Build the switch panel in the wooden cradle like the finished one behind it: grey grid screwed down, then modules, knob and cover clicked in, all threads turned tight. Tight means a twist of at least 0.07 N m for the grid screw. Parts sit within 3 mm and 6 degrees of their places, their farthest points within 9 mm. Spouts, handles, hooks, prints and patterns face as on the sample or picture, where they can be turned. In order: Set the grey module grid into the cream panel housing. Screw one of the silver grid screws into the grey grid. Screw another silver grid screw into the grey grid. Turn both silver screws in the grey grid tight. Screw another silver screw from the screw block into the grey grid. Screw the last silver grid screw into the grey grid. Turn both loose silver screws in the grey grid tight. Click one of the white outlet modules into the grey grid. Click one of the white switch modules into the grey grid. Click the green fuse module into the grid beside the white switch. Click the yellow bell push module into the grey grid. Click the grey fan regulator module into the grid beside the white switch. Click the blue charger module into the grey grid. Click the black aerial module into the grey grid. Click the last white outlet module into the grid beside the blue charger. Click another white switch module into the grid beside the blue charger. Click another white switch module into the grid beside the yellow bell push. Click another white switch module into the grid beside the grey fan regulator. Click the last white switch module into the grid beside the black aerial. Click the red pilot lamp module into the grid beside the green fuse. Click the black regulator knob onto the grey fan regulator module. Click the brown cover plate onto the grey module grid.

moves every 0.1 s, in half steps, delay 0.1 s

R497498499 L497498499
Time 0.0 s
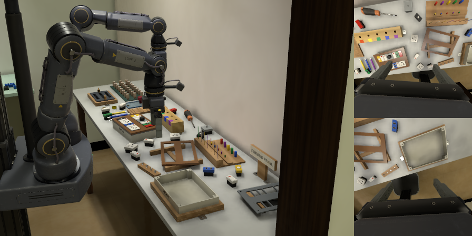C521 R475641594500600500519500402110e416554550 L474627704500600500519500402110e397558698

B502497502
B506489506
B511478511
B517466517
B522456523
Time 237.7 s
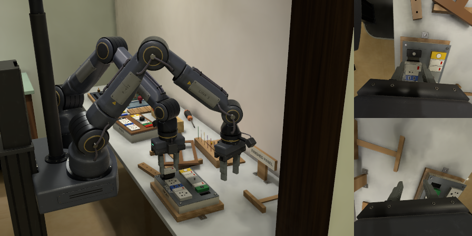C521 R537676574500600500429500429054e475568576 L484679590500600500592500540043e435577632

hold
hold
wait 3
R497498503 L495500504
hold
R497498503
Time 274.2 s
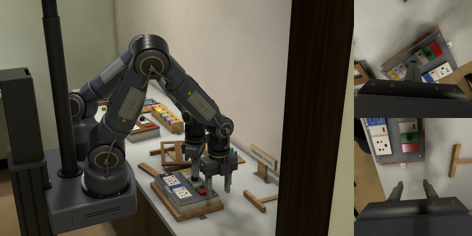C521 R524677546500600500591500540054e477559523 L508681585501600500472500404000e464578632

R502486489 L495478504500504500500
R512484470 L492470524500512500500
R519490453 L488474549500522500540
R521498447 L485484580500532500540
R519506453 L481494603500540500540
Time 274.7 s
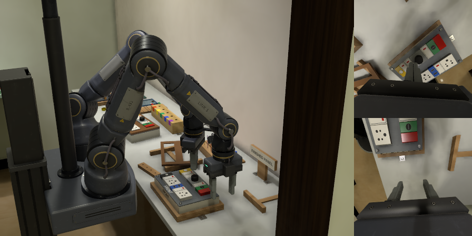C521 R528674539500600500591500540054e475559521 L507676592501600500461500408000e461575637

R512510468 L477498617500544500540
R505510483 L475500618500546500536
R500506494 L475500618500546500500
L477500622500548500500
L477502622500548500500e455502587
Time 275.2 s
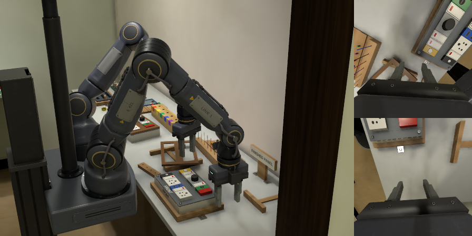C521 R530676532500600500591500540054e477561520 L501676622501600500428501431046e453571659

L475506622500548500500
L476510620501546502500
L477516617501546502500
L478526613502546499500
L479536604502544499500
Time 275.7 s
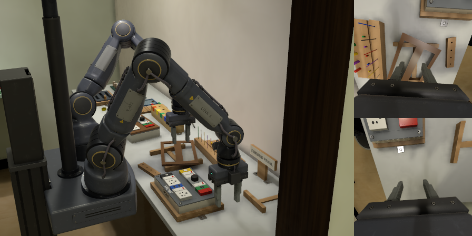C521 R530676532500600500591500540054e477561520 L495679654500600499406500467046e440572680

L484546576500538500500
L489552551500530500500
R500500500 L496544523500518500500
L498528507502508499500
L499514498
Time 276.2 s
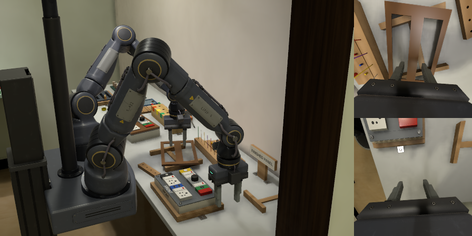C521 R530676533500600500591500540054e478561520 L492691669500600499400500493046e438578690

hold
L498500501500500500500
L498498501
hold
hold
L497504499
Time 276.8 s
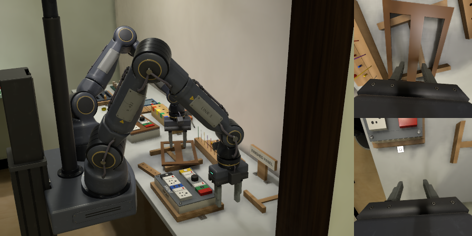C521 R530676533500600500591500540054e478561520 L492692668500600500400500494046e439579690

L498510501
L498514501500502500500
L500512500
L500508500
L498504501
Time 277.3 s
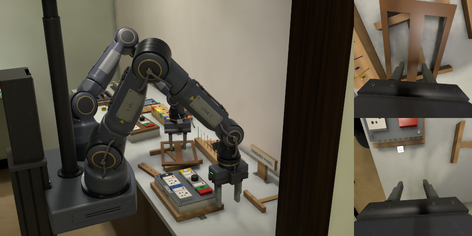C521 R530676533500600500591500540054e478561520 L492695668500600500400500495046e440581690

L498502501
hold
L497500499500500500460
L497498499500500500460
L497498499500500500460
hold
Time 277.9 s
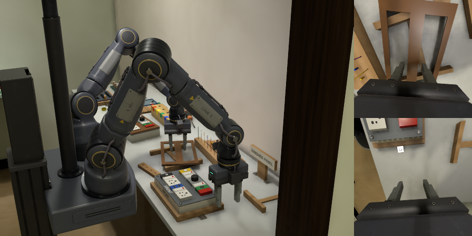C521 R530676533500600500591500540054e478561520 L492695668500600500400500495045e441581690

L500500500500500500463
hold
hold
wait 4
L497492499
L497482497
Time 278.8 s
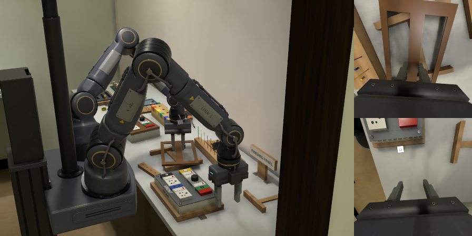C521 R530677533500600500591500540054e478561520 L492695668500600500400500495028e441581690

L498468488
L499456475
L501448451500498500500
L501448429500496500500
L502454408500492500500e513480465
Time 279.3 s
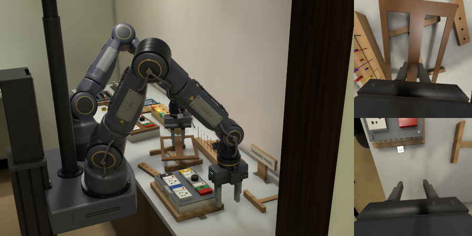C521 R530676533500600500591500540054e478561520 L493685661500600500400500494028e438576687

L503458392500488500500
L502466384500484500500
L502472380500480500500
L502480380498478501500
L502484378497478499500
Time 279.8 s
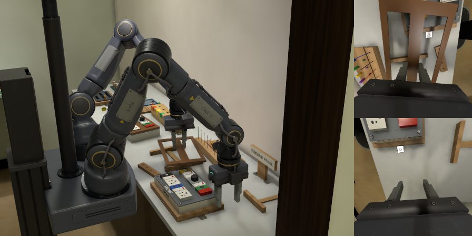C521 R530677532500600500591500540054e478561520 L494676632500600501402500480028e445571674

L502488380499478498500
L503494375500478500500
L504502379498482501500
L503512386497486499500
L500524408499492498500
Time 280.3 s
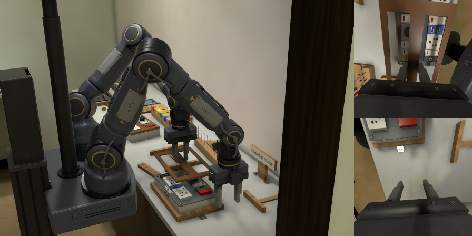C521 R530677532500600500591500540054e478561520 L495675599500600500407500462028e456572654

L500534436
L501534468
L499526485
L497512499
hold
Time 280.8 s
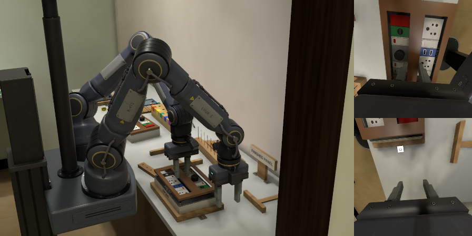C521 R530677532500600500591500540054e478561520 L496683587500600500408500460028e463577641

hold
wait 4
L498500501
L500502500
L500506500
L498508501
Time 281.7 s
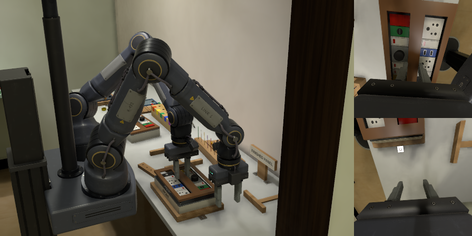C521 R530677532500600500591500540054e478561520 L496684587500600500408500460028e463577640

L496508501
L496506501
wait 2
L498500501500500500510
L498500501500500500507
hold
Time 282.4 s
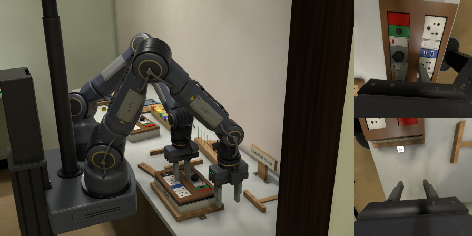C521 R530677532500600500591500540054e478561520 L496685587500600500408500460028e464578640

hold
hold
L499494503
L500490500499500498465
L504490488
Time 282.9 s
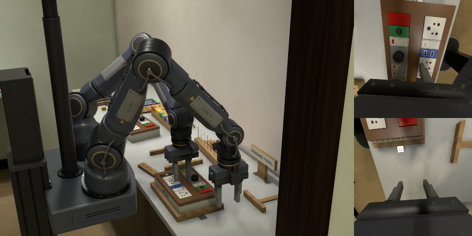C521 R530677532500600500591500540054e478561520 L496685587500600500408500460035e464578640

L509494473e512512485
L510498471
L508500476
L503500486
hold
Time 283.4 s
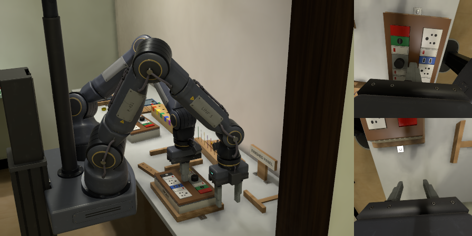C521 R530677532500600500591500540054e478561520 L498684582501600500408501460000e466580637

L498498501500500500500
hold
L498500501
L498504501
L498508501
L498512501
